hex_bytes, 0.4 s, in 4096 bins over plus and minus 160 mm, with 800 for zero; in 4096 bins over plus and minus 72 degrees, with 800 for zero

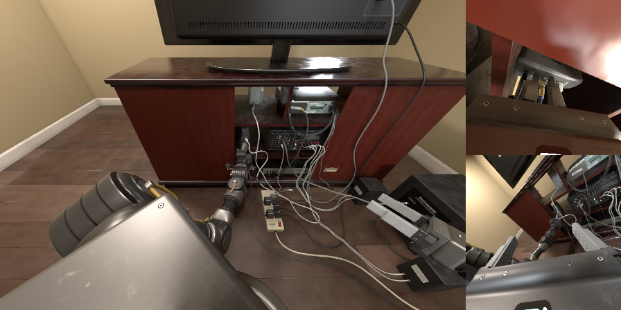R 345 323 197, -51 7 85, 79 43 44, 110. L 69 564 715, 17 -9 98, -20 -98 -6, 18. Head 45 41. Camera 812, 0 66 75, 100 0 0

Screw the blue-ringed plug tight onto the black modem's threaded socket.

8008008008008008000008037FC8037F78007EAFFF800800
